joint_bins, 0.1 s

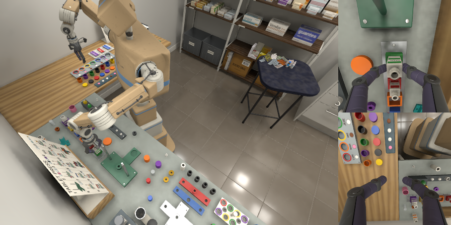R joints 142 61 -128 135 -80 22 53, 274 -367 300, 0 0 -100, -26 97 0, 32, tips 0 -25 146, 0 24 146. L joints 87 17 -124 76 -54 4 -7, 429 218 56, 2 0 -100, 93 36 2, 25, tips 0 21 146, 0 -21 146. Torso joints 614. Base. Camera 308 839 1081, -34 -50 -80, -85 52 4

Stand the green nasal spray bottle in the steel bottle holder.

128 128 128 128 128 128 128 64 128 128 128 128 128 128 128 128 128 129 128 128 128 20 128 128 128 128 128 128 128 128 128 128
